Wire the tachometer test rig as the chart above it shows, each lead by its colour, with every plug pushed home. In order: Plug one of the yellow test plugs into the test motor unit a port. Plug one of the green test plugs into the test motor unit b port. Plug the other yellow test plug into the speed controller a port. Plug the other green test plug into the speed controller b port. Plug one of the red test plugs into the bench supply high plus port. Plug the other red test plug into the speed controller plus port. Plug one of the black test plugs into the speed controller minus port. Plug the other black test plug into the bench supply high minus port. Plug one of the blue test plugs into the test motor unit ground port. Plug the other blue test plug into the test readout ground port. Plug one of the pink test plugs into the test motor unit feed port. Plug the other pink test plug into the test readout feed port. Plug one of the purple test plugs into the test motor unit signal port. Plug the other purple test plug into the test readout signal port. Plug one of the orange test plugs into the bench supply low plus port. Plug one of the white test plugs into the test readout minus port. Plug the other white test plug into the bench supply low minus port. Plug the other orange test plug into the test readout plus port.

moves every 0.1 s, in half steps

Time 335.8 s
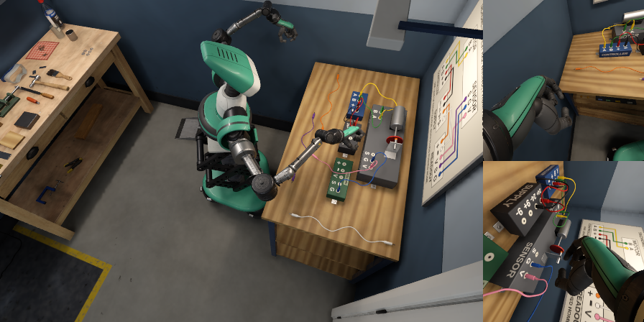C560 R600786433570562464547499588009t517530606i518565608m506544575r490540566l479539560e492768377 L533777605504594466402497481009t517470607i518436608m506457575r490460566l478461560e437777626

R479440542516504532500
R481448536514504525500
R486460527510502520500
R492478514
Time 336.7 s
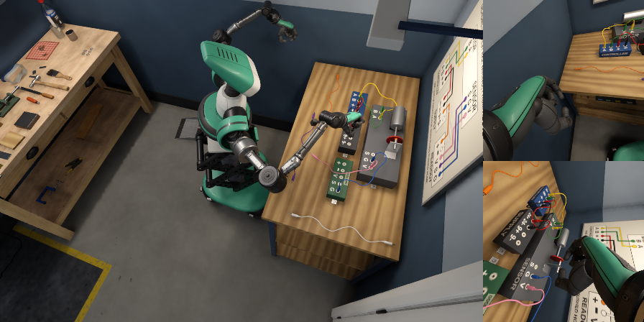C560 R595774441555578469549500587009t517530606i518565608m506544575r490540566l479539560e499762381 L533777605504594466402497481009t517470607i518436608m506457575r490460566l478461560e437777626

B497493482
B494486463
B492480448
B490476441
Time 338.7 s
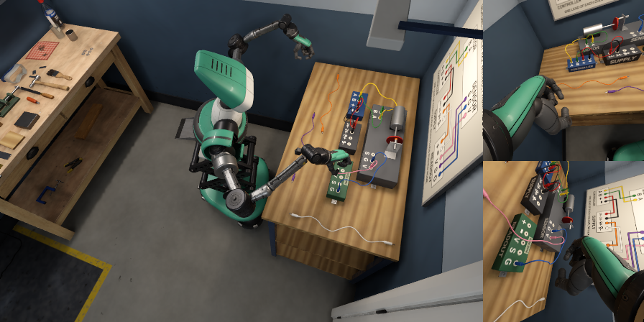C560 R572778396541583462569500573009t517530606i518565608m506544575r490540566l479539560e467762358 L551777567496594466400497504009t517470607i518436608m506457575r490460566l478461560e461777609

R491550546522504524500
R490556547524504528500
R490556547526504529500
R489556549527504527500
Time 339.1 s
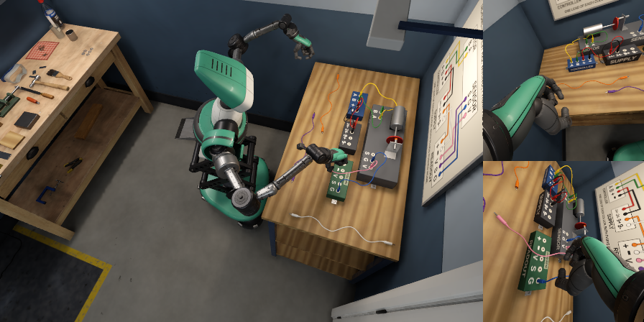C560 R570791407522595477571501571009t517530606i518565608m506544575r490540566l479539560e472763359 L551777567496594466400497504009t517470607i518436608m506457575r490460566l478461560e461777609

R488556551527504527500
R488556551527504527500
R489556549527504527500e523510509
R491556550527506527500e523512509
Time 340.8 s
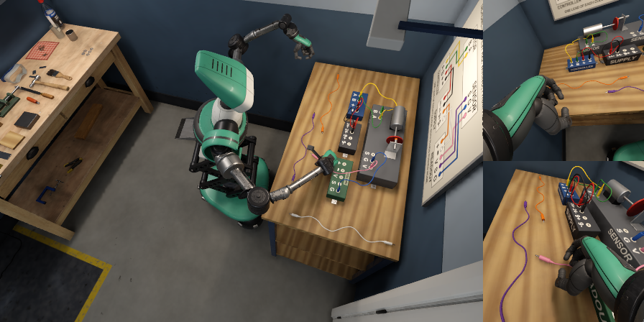C560 R562825435475593526576503565009t517530606i518565608m506544575r490540566l479539560e484775364 L551777567496594466400497504009t517470607i518436608m506457575r490460566l478461560e462778609

R492510521502502501500
R490518530502502501500
R489526532502502501500
R490530527
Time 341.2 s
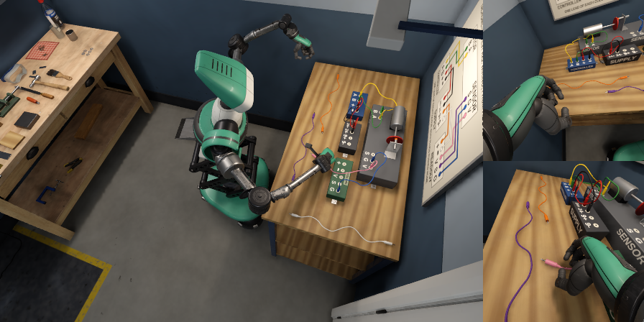C560 R560829441474593527577503564009t517530606i518565608m506544575r490540566l479539560e485777365 L551778567496594466400497504009t517470607i518436608m506457575r490460566l478461560e462778609

R493532517500502500500
R496532509
R498528503
R500520500
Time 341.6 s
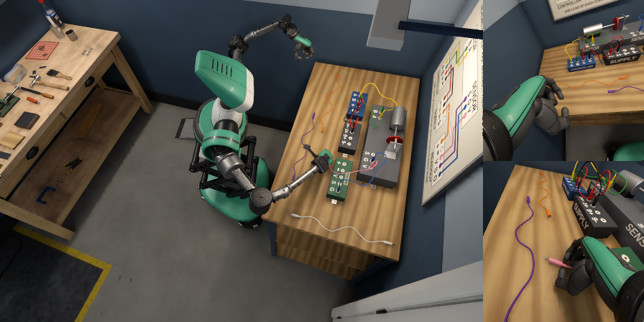C560 R559835443474593527577503564009t517530606i518565608m506544575r490540566l479539560e485779366 L551777567496594466400497504009t517470607i518436608m506457575r490460566l478461560e462778609

R500514500
hold
R500502500
Ri500500501
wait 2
R500506500
R500508500
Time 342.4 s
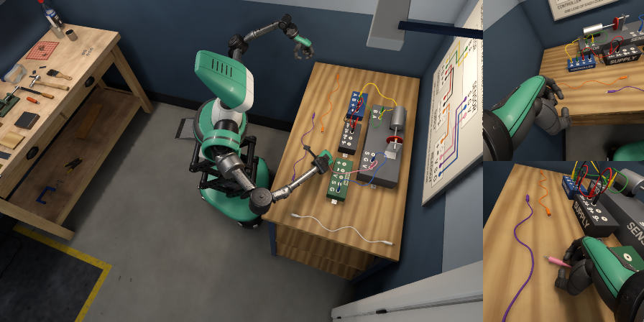C560 R560837443475593528577502563009t517530606i518563607m506544575r490540566l479539560e485780366 L551777567496594466400497504009t517470607i518436608m506457575r490460566l478461560e462778609

hold
R498508499
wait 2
Rt500505500i500496501
hold
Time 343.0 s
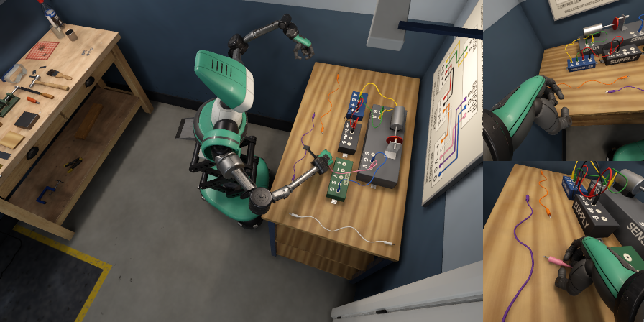C560 R560837443475593528577502563007t518532606i518562607m506544575r490540566l479539560e485780366 L550777567496594466400497504009t517470607i518436608m506457575r490460566l478461560e462778609

hold
Ri501496500
Ri500496500
Rt499501501i500496501
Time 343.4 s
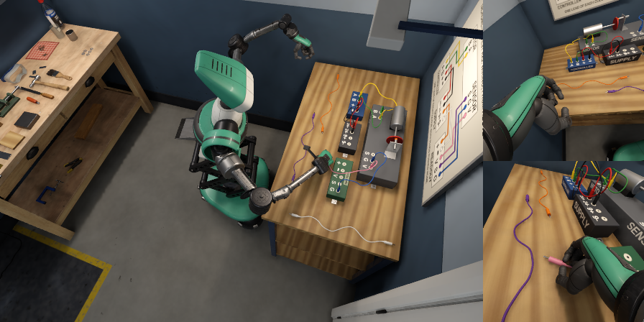C560 R560837443475593528577502563001t518535606i519558607m506544575r490540566l479539560e485780366 L551777567496594466400497504009t517470607i518436608m506457575r490460566l478461560e462778609

Rt499502501i500496501
Rt499503501i500496501
Ri501496500
Rt500500499i500499499m500500499
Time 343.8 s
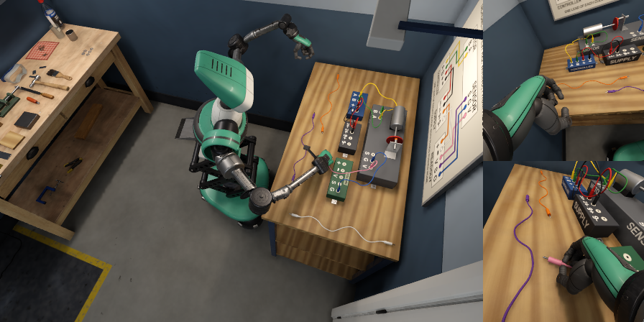C560 R560837443475593528577502563000t518536606i519555608m506544574r490540566l479539560e485780366 L550777567496594466400497504009t517470607i518436608m506457575r490460566l478461560e462778609

Rt500504498i501496498m500500497r500501498l500500498
Rt500507496i501493496r500500497l501500497
R498504499m500500497
R498498499m500500497r500500497l501501497
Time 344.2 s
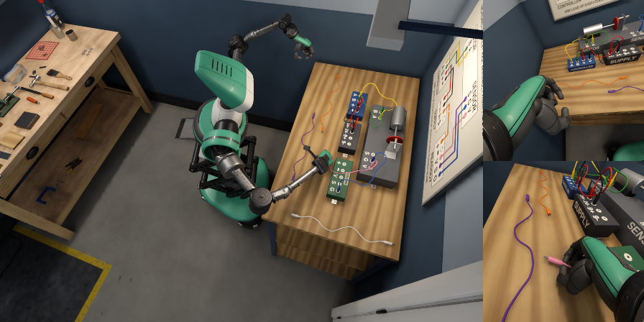C560 R559837443475593528577502564000t518537605i519554607m507544571r490540563l479539557e485780366 L551777567496594466400497504009t517470607i518436608m506457575r490460566l478461560e462778609

R498490499m500500497r500500497
R500478500t501505498i501495498m500500497l501500498e500486500
R500462500t500503499i500497499m500500497r500501497l500500498e498480499
R499450502m500500497l500500498e498480499
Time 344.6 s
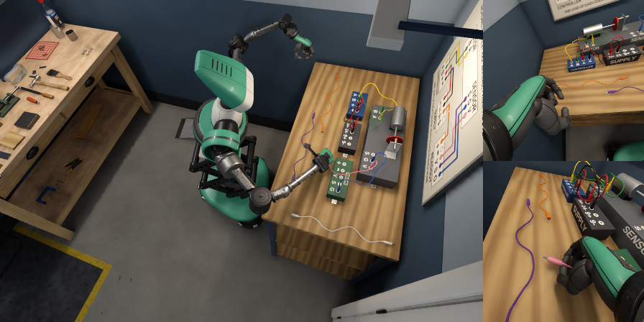C560 R560833443475593528577502563000t518537606i519554607m507544568r490540560l479540555e485778366 L551777567496594466400497504009t517470607i518436608m506457575r490460566l478461560e462777609

R498448499m500500497r500501498e497482498
R500452500r500501498l500501499
R500466500
R500484500
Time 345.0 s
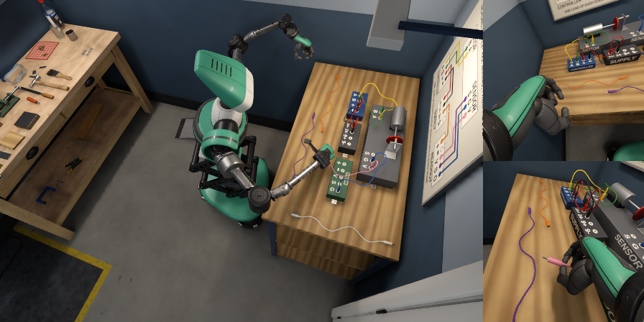C560 R559823443475593527577502563000t517537606i519554607m507544565r490542558l478541553e485774365 L551777567496594466400497504009t517470607i518436608m506457575r490460566l478461560e461777609

hold
hold
hold
hold
R502496494494500495500t501504498i501496498r500501500
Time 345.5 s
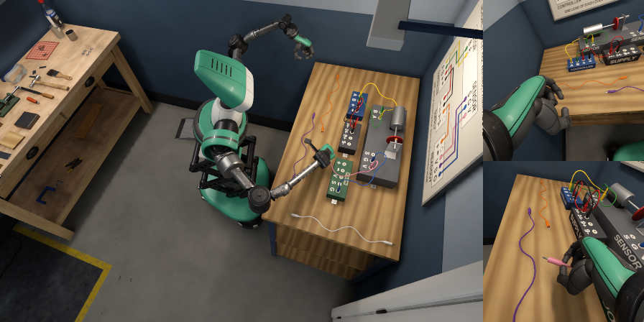C560 R559823443474593528577502563000t517537606i519554607m507544565r490542558l478541553e485774365 L551777567496594466400497504009t517470607i518436608m506457575r490460566l478461560e461777609

R504494488487500488500t501505498m500501499r500501499l500501499
R507490483480500480500i501495498
R507488480475500477500m500501498
R509486477470500476500r500501499l500500499
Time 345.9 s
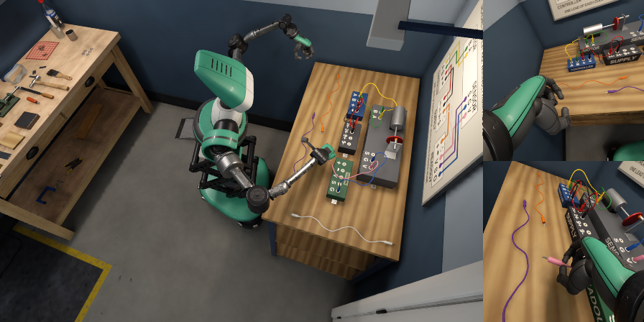C560 R561821439486598515578501563000t518537606i519554608m507545564r490543557l478542552e483771364 L551777567496594466400497504009t517470607i518436608m506457575r490460566l478461560e461777609

R509486474470500476500
R510486475470500476500
R509486477472500474500
R509486477470500473500e491482496
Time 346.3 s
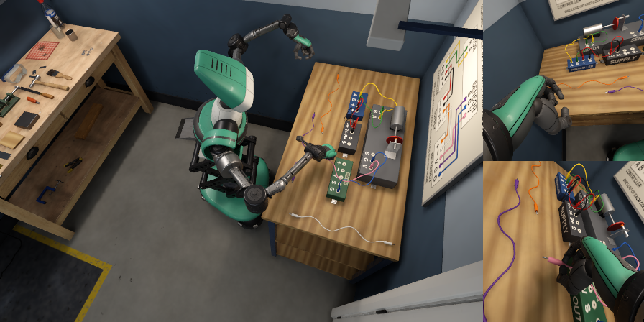C560 R564818433504600494578500563000t518537606i519554608m507545563r490543556l478542551e481768363 L551777567496594466400497504009t517470607i518436608m506457575r490460566l478461560e461777609

R509488474470502473500e491484496
R510488475469502475500t501506497i501495497e494486498
R510486475470502476500
R509486477470500476500
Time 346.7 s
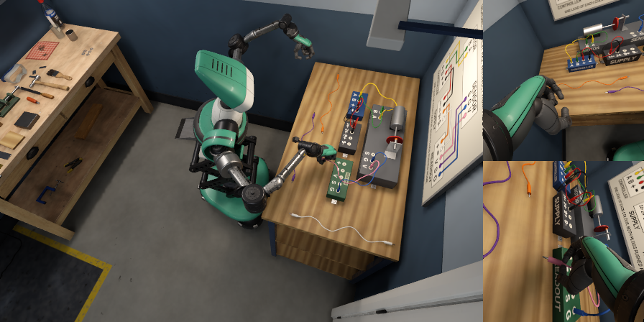C560 R567815428521595475578499562000t518537606i519554608m507545563r490543556l478542551e480765363 L551777567496594466400497504009t517470607i518436608m506457575r490460566l478461560e461777609

R509490474470500476500t500505498
R510486475470502473500
R510486475470502473500
R510488475469502475500
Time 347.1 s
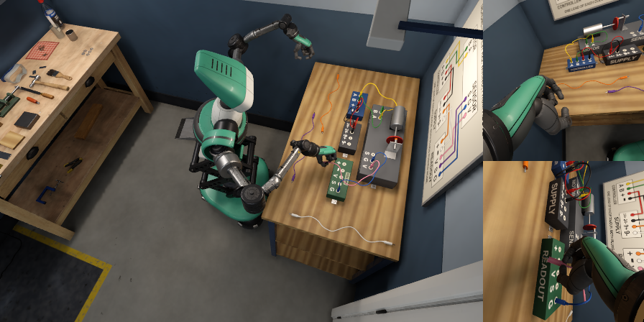C560 R570812421539580454579498562000t517537606i519554608m507545563r490543556l478542551e479765363 L551778567496594466400497504009t517470607i518436608m506457575r490460566l478461560e461777609

R509488474469502475500
R510488475470502476500
R510488475470502476500
R510488475469502475500
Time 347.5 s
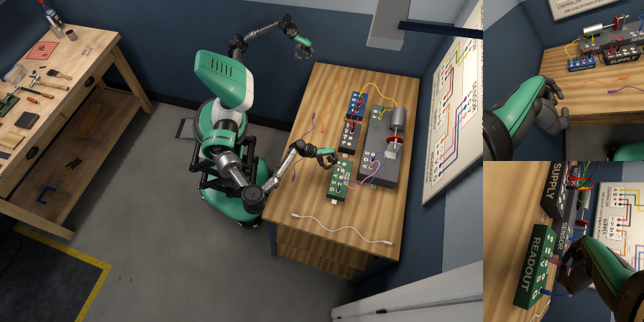C560 R573808415551560438579497561000t517537606i519554608m507545563r490543556l478542551e479766363 L551777567496594466400497504009t517470607i518436608m506457575r490460566l478461560e461777609

R512488474470502476500e505500504
R518492476475502480500
R527496477480502483500
R536506477488502489500
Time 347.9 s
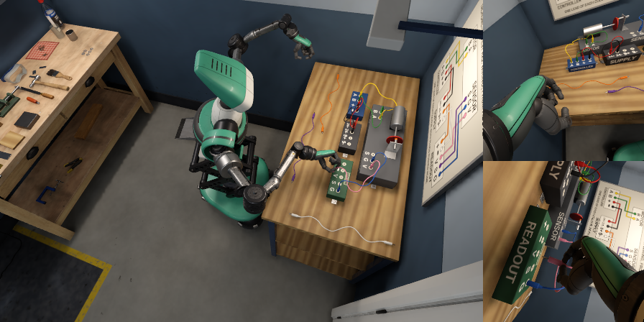C560 R577806410557539428579496561000t517537606i519554608m507545563r490543556l478542551e481767363 L551777567496594466400497504009t517470607i518436608m506457575r490460566l478461560e461777609

R544510477494500495500
R540512482
R531508488
R516504495501500498500
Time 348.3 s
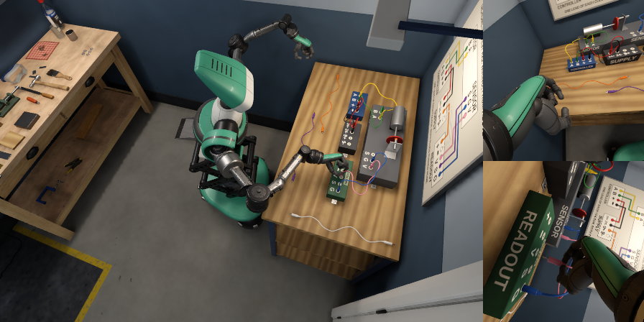C560 R585808406558536427579496561000t517537606i519554608m507545563r490543556l478542551e483768365 L551778567496594466400497504009t517470607i518436608m506457575r490460566l478461560e461777609

hold
R500500500
hold
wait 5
R500504500501500498500
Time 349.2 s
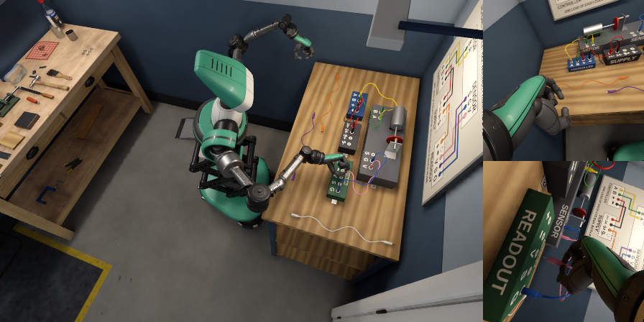C560 R586808406558536427579495561000t517537606i519554608m507545563r490543556l478542551e484769365 L551777567496594466400497504009t517470607i518436608m506457575r490460566l478461560e461777609

R500510500502500497500
R500512500
R500510503500500497500
R500508503
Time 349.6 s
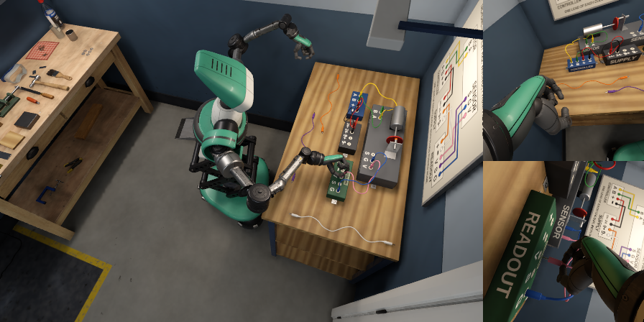C560 R586810406559536427579493561000t517537606i519554608m507545563r490543556l478542551e484770365 L551777567496594466400497504009t517470607i518436608m506457575r490460566l478461560e461777609

R499508502
R498508499
R497510500
hold
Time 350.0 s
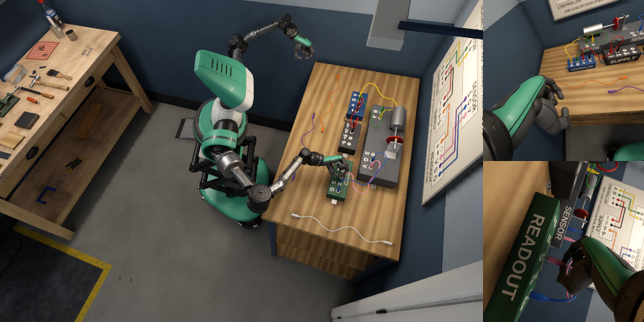C560 R586812406559535427579493561000t517537606i519554608m507545563r490543556l478542551e484771365 L551777567496594466400497504009t517470607i518436608m506457575r490460566l478461560e461777609

hold
R500502500t501506497i501494497
Rt501507496i501493496
Rt501509496i501492496
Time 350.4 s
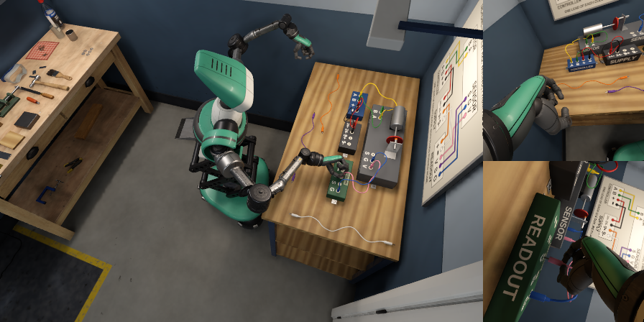C560 R586812407559535427579493561000t517537606i519554608m507545563r490543556l478542551e484771365 L551778567496594466400497504009t517470607i518436608m506457575r490460566l478461560e461777609

Rt502509495i502491495
Rt502510495i502490495
Rt502511494i502490494
hold
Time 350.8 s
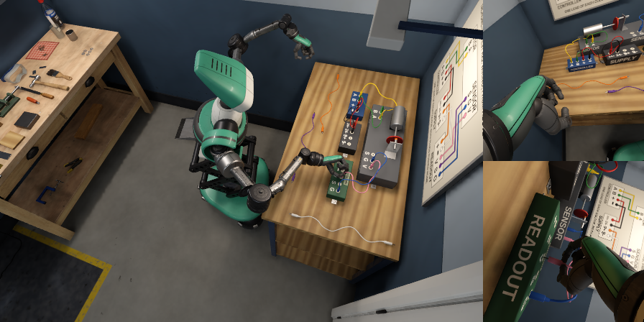C560 R586812407559535427579493561000t517538606i519553608m507545563r490543556l478542551e484771365 L551778567496594466400497504009t517470607i518436608m506457575r490460566l478461560e461777609

hold
R496502502
R494506505
R495510506502500501500
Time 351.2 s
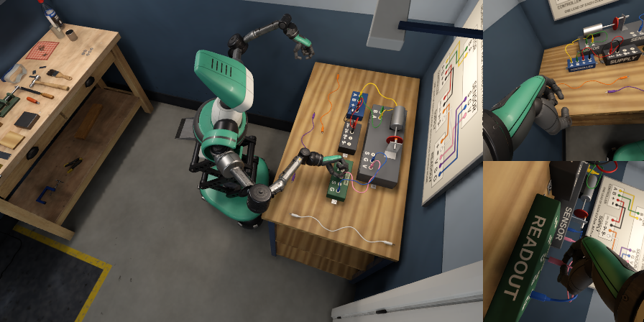C560 R585813407559535427579493561000t516538606i519554608m507545563r490543556l478542551e484771365 L551777567496594466400497504009t517470607i518436608m506457575r490460566l478461560e461777609

R498516503e505498504
R500522500
R500522500500500503500
R499528502502500504500
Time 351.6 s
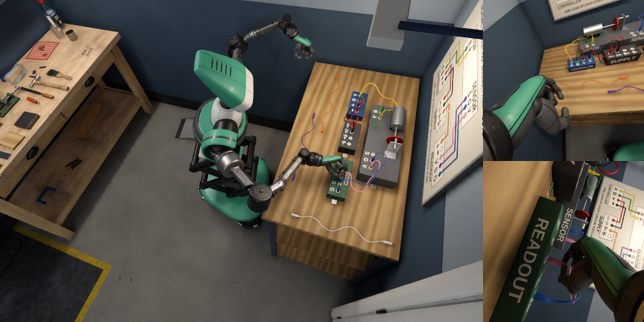C560 R585814407559535427579492561000t515538605i519554608m507545563r490543556l478542551e485771366 L550777567496594466400497504009t517470607i518436608m506457575r490460566l478461560e461777609

R498534499504500505500
R498538499
R498538499501498506500
R498538499
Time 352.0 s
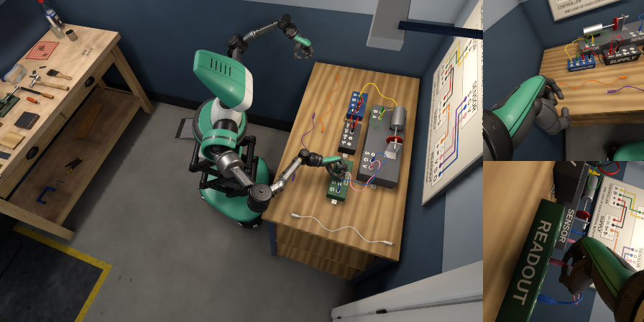C560 R585816408559537428579492561000t514538605i519554608m507545563r490543556l478542551e485772366 L550777567496594466400498504009t517470607i518436608m506457575r490460566l478461560e461777609

R498536499
R498520499
R498504499
R498502499499500504500
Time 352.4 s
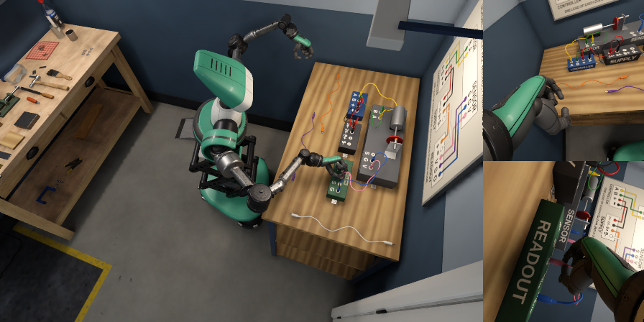C560 R585816407558539429579493561000t515538605i519554607m507545563r490543556l478542551e485772365 L550778567496594466400497504009t517470607i518436608m506457575r490460566l478461560e461777609

R498502499
hold
hold
hold
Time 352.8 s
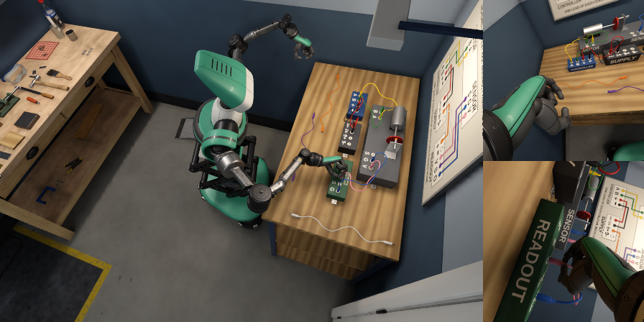C560 R585815407558539428579494561000t516538605i519554607m507545563r490543556l478542551e485772365 L551777567496594466400497504009t517470607i518436608m506457575r490460566l478461560e461777609

hold
Rt503509496i502491495m500499501r500499500
Rt503503498i501497497m500499505r499500503l501498502
Rt502497500i499504499m500499506r500496506l500499504
Rt501495501i498507500m500498508r500498505l501498505
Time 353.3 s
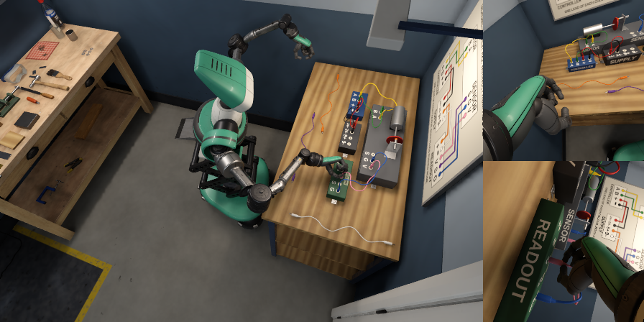C560 R585815407558539428579494561000t517537605i519557607m507544568r490541560l478540554e485771365 L551777567496594466400497504009t517470607i518436608m506457575r490460566l478461560e461777609

Rt501495501i499507501m499499507r500499503
Rt501495501i499505501r500500502l500500502
R495496506t500498500i499501500r500500502l500500502
R487490518m500501501r500500502
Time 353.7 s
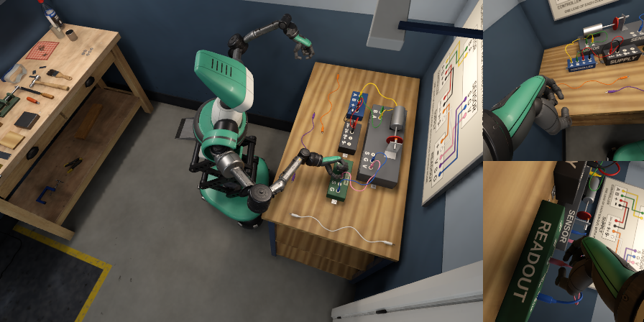C560 R584816408558539428579494561006t518532606i518562608m506543574r490540563l478539557e485772365 L551777567496594466400497504009t517470607i518436608m506457575r490460566l478461560e461777609

R476480532t500501500i500499500r500500502
R467470545r500500502l501500502e510482507
R463466554505502504500t500498500i500502500r500500502
R465470558509506509500
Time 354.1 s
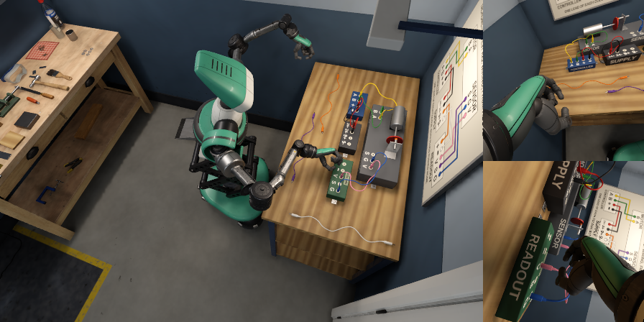C560 R578811416558540429579494561006t518532606i518562608m506544574r490540565l479539559e487769367 L551777567496594466400497504009t517470607i518436608m506457575r490460566l478461560e461777609

R474480560515512513500
R482494559520516517500
R485504558526518519500
R486508557529518518500
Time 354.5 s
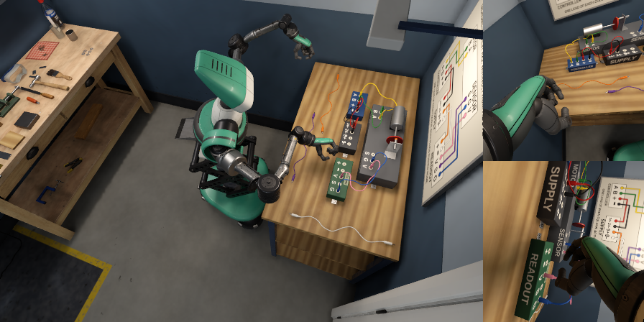C560 R573809430543558431587495550009t518530606i518564608m506544574r490541566l479539559e495767374 L551777567496594466400497504009t517470607i518436608m506457575r490460566l478461560e462777609

R487506555529518518500e536496539
R487506555528518516500e533496539
R489506556529520514500
R489508556531520515500
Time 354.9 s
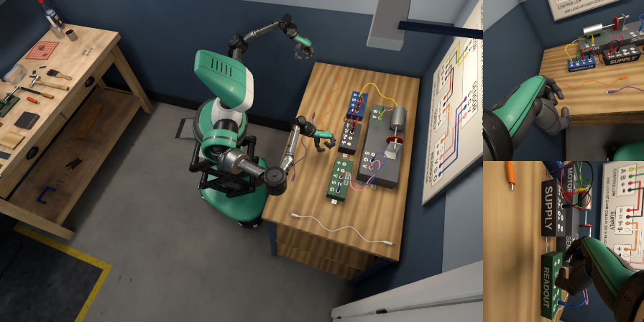C560 R570812442526576441593496536009t518530606i518564608m506544574r490541566l479539559e502767382 L551777567496594466400497504009t517470607i518436608m506457575r490460566l478461560e461777609

R489508556531518512500
R487508555531518512500
R488506553532520511500
R488506553533520509500
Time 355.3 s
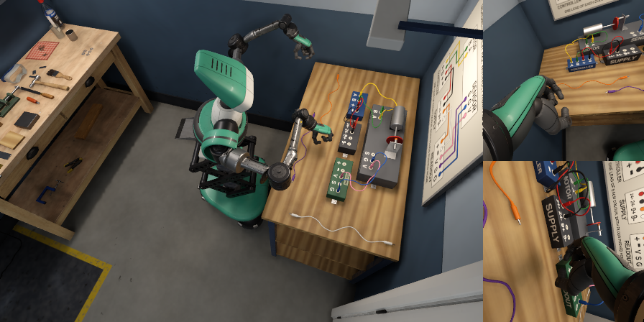C560 R567814455512590457598498522009t518530606i518564608m506544574r490541566l479539559e507771388 L551777567496594466400497504009t517470607i518436608m506457575r490460566l478461560e461777609

R487506555531518508500e515512523
R487508555532518506500
R487506555532520506500
R488508553534520505500
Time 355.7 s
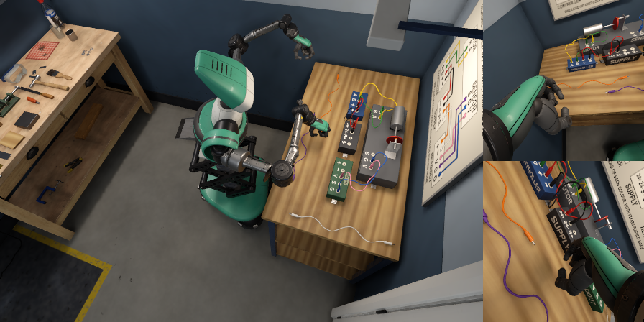C560 R563816467503598479600499508009t518530606i518564608m506544574r490541566l479539559e510774393 L551777567496594466400497504009t517470607i518436608m506457575r490460566l478461560e461777609

R488508553532520504500
R487508555533520502500
R487506555534520500500
R487506555533520499500e505522516
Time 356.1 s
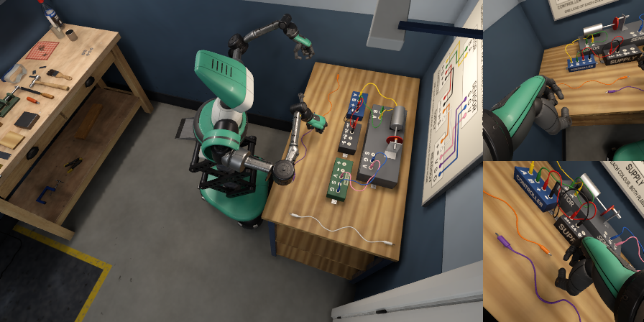C560 R561818480500600503600500493009t518530606i518564608m506544574r490541566l479539559e511780397 L551777567496594466400497504009t517470607i518436608m506457575r490460566l478461560e461777609

R487508552533520499500e504522515
R486508554534520498500
R486508554532520496500
R487510555532522494500
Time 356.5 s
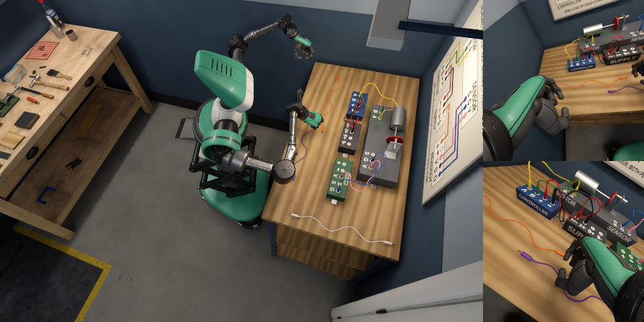C560 R558819492504596526598501479009t518530606i518564608m506544574r490541566l479539559e512785401 L551777567496594466400497504009t517470607i518436608m506457575r490460566l478461560e461777609

R489512552532520494500
R487514548529518494500
R491518536521514495500
R493522522514510495500
